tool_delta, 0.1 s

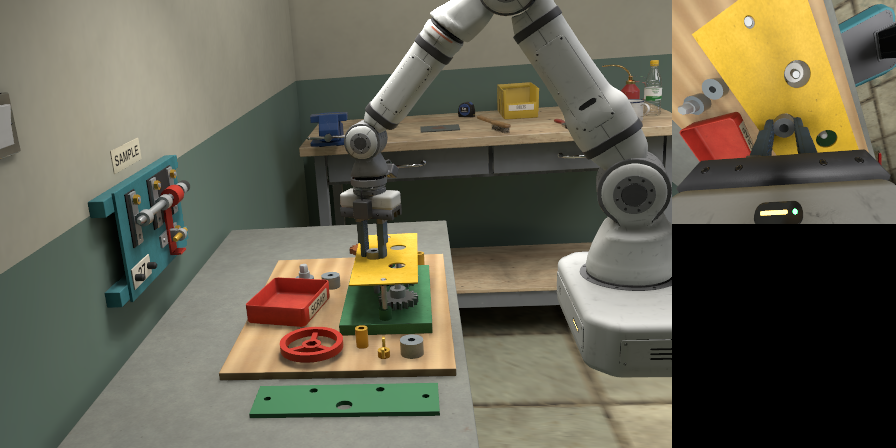R 38 463 1337, 0 100 -1, 88 0 -48, 28. Base. Camera 589, -2 29 96, 100 8 0

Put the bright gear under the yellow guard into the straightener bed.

R499503499500500500472 B500500500
